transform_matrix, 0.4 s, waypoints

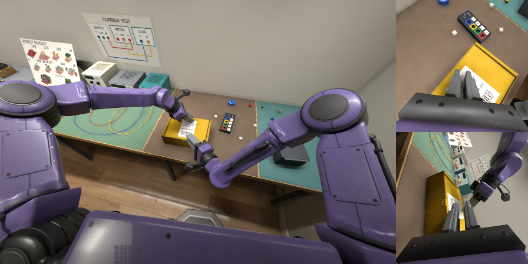R 447 83 967, 75 65 -12, 20 -6 98, 16. L 581 101 946, 25 -51 -82, -90 -44 0, 13. Base. Camera 125 9 1461, 59 7 -81, 12 -99 0
right matrix: -0.628 0.200 0.752 0.447 0.759 -0.056 0.649 0.083 0.172 0.978 -0.117 0.967; gripper: 0.016
left matrix: 0.355 -0.900 0.251 0.581 -0.740 -0.435 -0.513 0.101 0.572 -0.004 -0.820 0.946; gripper: 0.013
base: 0.000 0.000 0.000

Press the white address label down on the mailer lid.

right matrix: -0.465 0.400 0.790 0.434 0.807 -0.175 0.564 0.056 0.363 0.900 -0.241 1.000
left matrix: 0.356 -0.901 0.250 0.545 -0.740 -0.435 -0.513 0.103 0.571 -0.002 -0.821 0.939
